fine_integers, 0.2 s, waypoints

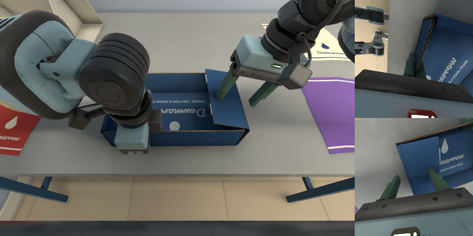R 466 -133 92, 1 23 -97, 0 97 23, 71. L 391 74 19, 1 0 -100, 100 1 1, 2. Base. Head 0 56. Camera 229 0 364, 56 0 -83, 0 -100 0
46628,-13335,9243,9,31150,3654,7089,39150,7385,1864,22081,22260,54,246,0,0,0,-3,9790

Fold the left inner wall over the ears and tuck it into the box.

46632,-12239,7914,13,31167,3571,5567,39122,7404,1391,22080,22242,-54,39,58,32,0,-3,9785
